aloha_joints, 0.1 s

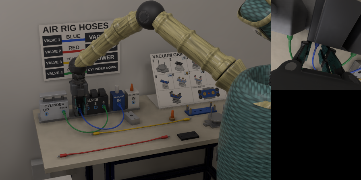R joints 125 18 -10 74 -2 -50 41, 862 -509 913, -1 1 -100, -87 -50 0, 31. Torso joints 631. Camera 243 1122 1745, 19 -90 -39, -98 -21 0
[2.176, 0.309, -0.171, 1.283, -0.034, -0.869, 0.718, 0.27, 0.631]

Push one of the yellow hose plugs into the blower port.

[2.213, 0.300, -0.182, 1.335, -0.041, -0.819, 0.717, 0.27, 0.631]
